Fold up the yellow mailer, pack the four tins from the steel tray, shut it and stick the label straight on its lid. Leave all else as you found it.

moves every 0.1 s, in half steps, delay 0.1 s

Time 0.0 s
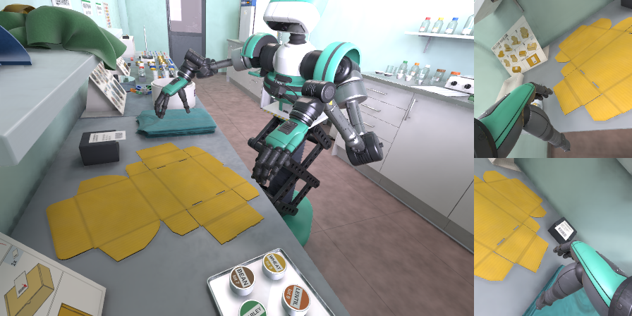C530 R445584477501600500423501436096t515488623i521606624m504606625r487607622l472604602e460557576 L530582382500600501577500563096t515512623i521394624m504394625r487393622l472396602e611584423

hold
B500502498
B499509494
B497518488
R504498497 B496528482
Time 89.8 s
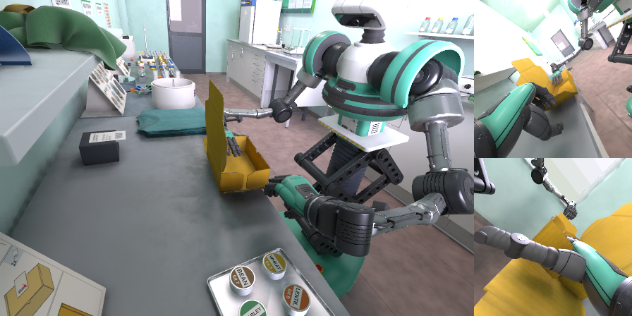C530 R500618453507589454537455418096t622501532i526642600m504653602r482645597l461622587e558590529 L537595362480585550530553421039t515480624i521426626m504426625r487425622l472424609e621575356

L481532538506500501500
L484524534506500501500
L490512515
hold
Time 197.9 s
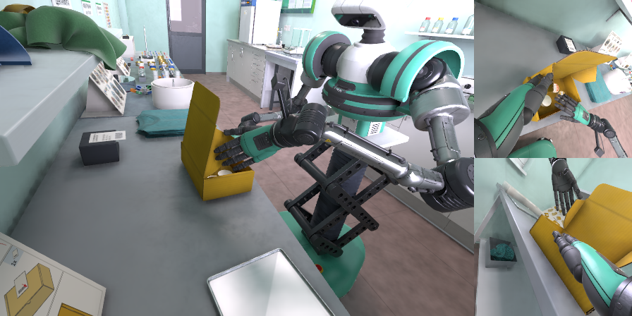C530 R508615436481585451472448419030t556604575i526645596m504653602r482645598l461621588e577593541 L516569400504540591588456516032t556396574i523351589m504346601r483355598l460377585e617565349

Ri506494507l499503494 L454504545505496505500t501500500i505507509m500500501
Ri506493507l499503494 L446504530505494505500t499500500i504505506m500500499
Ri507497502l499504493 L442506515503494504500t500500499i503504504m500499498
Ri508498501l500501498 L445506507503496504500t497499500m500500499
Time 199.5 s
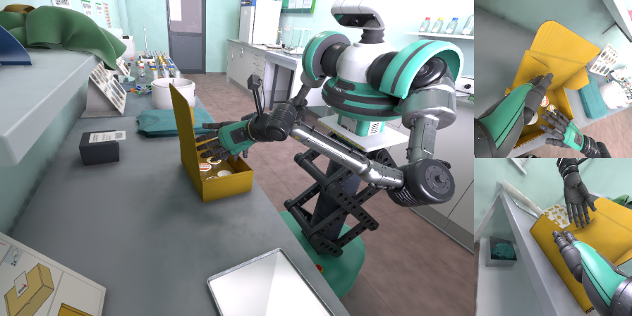C530 R508615436481586452472449419029t556604575i534643594m504653602r482645598l460624584e577593541 L501570411496536593589460520028t555396575i527357597m505348601r483355598l460377585e605570356

Ri498500502m500500501l500498502 Lm500496494
Ri501499503l500498502
Ri496499503l500498502 L500502496m500497497
Ri496498504m501500500l500498502 L521500496498500500500m500497498
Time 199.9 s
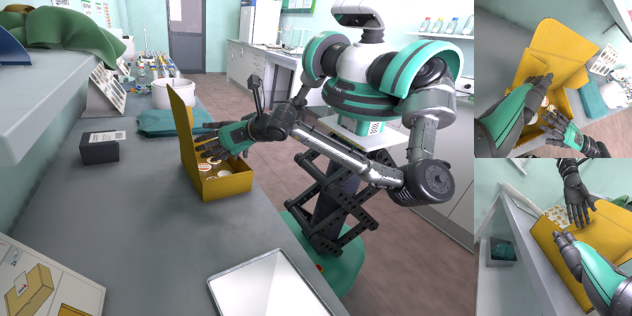C530 R508615436481585452472448419031t556604575i534645594m504655601r482645598l460623585e577593541 L501570411496536593590460520030t556396574i527357597m505346597r483355598l460377585e605570356

Ri496498503m501499501l500499502 L543500495498504498500
Rl500499502 L556498487497508496500
Ri497497504m501500500l500501500 L555498476497510494500m500499500
Ri496497504 L547496461497512492500m500500501
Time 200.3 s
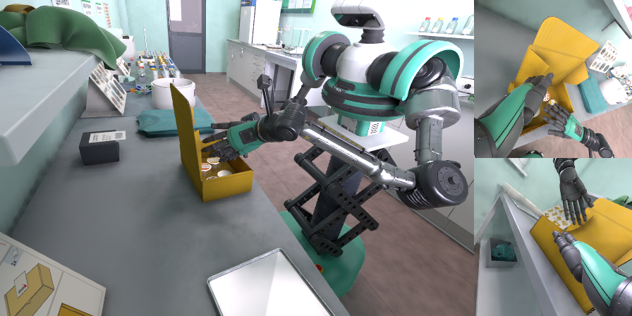C530 R508615436481585451473448419031t556604575i530645594m504654601r482645598l460621587e577593542 L508570410498537593589459518031t556396574i527357597m505343596r483355598l460377585e611569353

Ri496497504l500502497 L538496448497512492500
Ri497496505l500501499 L526498439497512492500m500502504
Ri497496505 L513498439497512494500m500502504
Ri498496506m500499500 L507496459496508498500m500503505
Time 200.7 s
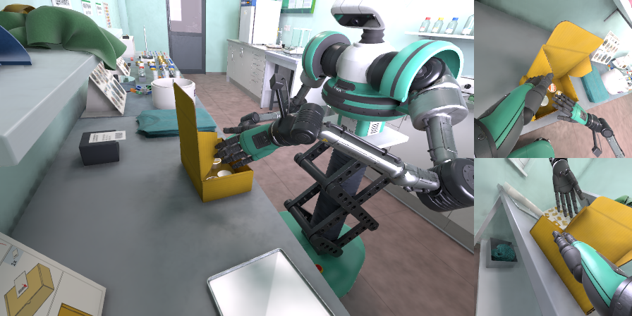C530 R508615436481585451473448419031t556604575i527645595m505655600r482645598l460622586e577593542 L517569400507539592588455513031t556396574i527357597m505343597r483355598l460377585e616565349

Ri499495506l500501499 L513494479492502501500
Ri501496505m500498501 L537486494480496514500
Rl500500499 L560476501468494528500
Ri503497503m500500501l500500499 L558476507466494530500
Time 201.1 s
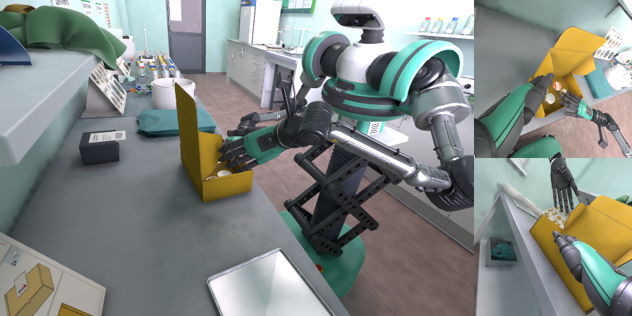C530 R507615436481585452473448419029t556604575i523642599m505653601r482645598l460624585e577593541 L521567394507546589590458514030t556396574i527357597m505346602r483355598l460377585e620562347

Ri504498501l500500499 L537480509471498525500
R504520497i504500500l500501498 L513486506478500517500
Ri505500500 L502490504480500514500
Ri506500500l500501497 L495486511472500517500
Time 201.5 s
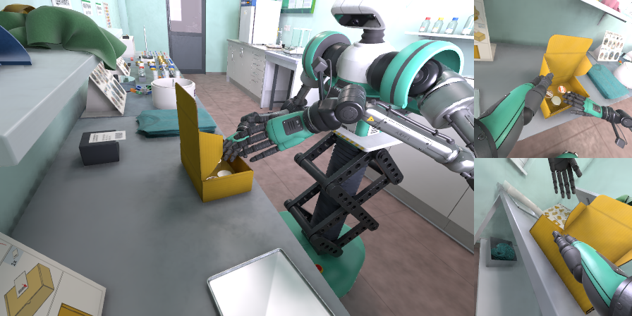C530 R507615436481586452472448419028t556604575i523641600m505654602r482645598l460622587e577593541 L529564395495564577595479524029t556396574i527357597m505346602r483355598l460377585e634554343

Ri506500500m499499501l499502496 L492482519459500521500
Ri506501499l499502495 L484482530451500522500
Ri506501498l499503494 L478484536449498520500
Ri507501499l499503494 L471486539451498520500
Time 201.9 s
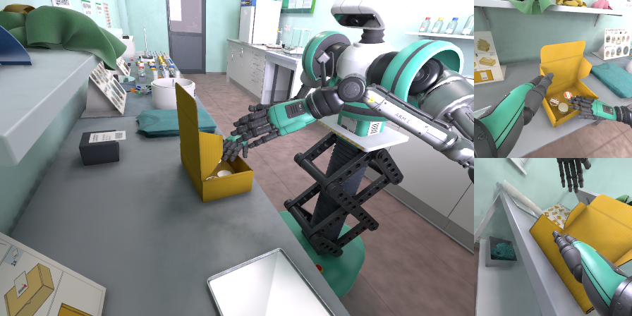C530 R507615436481586452472448419029t556604575i525642599m504653602r482645598l460622587e577593541 L528561398485580558596499527029t556396574i527357597m505346602r483355598l460377585e631552342

Ri507501498l499504493 L467486538451500518500
Rl499504493 L461488540452500516500
Ri507500499l500503493 L461490538456500513500
Rl500503493 L473494525473500509500
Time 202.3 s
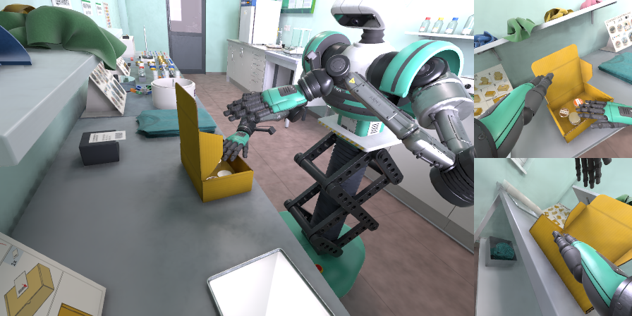C530 R507615436480586452472449419029t556604575i525643597m504653602r482645598l459625583e577593541 L521559405473592527595520523029t556396574i527357597m505346602r483355598l460377585e614557345

Ri507500500l500503494
Ri507500500l500498501
Ri507500499l500498501 L500502496500500500500
Rl500498502 L498502498
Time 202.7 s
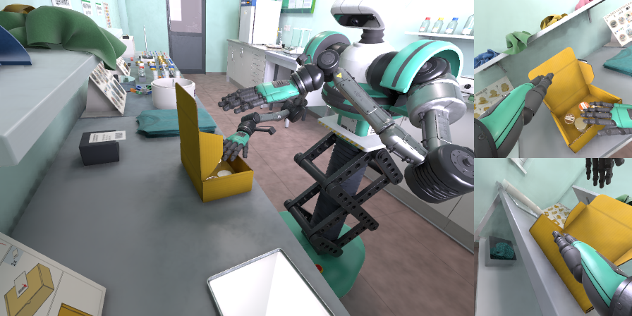C530 R507615436480586452472449419029t556604575i526643597m504653602r482645598l459628576e577593541 L518558408470594516594527521029t556396574i527357597m505346602r483355598l460377585e606558348

Ri508500499l500500501 Lt510508504i499504505m500503502
Rl500500502 Lt522533520i497513513m499511510r501505506l501501501
Rr500500499l500499503 Lt513562538i495528523m499526518r502514512l503505506
Ri507499501m501500500 Lt479583543i496529520m499533516r504527519l507511512
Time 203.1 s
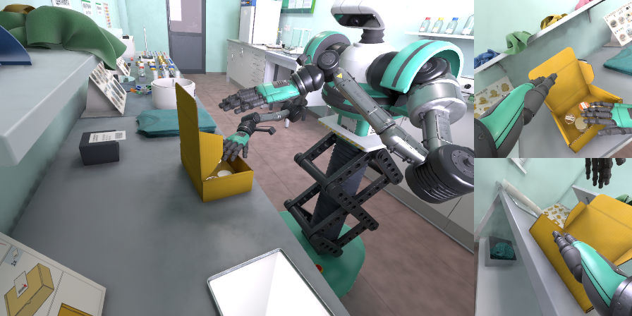C530 R507615436480586452471449419029t556604575i527643597m504653602r482645598l459626579e577593541 L518558408470594516594527521035t568407582i525362603m504351606r483357599l460377586e607558348

Rl500499502 Lt441583528i498519511m500529511r503523514l509512512
Rl500499502 Lt451553510i499512505m500518505r502515508l508512510
Ri507500500m499500500r500500501l500499502 Lt468526498m500510502r501513505
Rl500498503 Lt488510497r501509503l502504503
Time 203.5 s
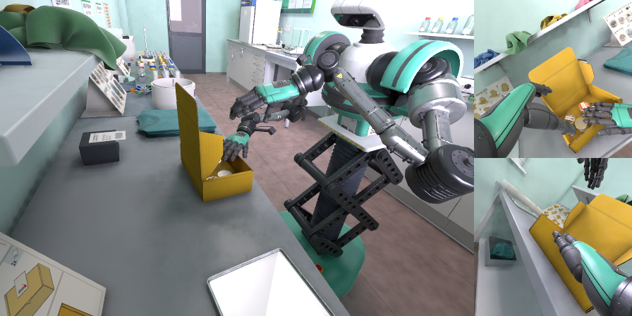C530 R507615436480586452471448419030t556604575i527643597m505654602r482645597l460625582e577593541 L518558408470594516594527520096t527503625i522391623m504388624r487384618l470391599e607558348

Rl500500501 Lt494504499
Ri507500500m499499501l501499501
Ri507500499l501499501
hold
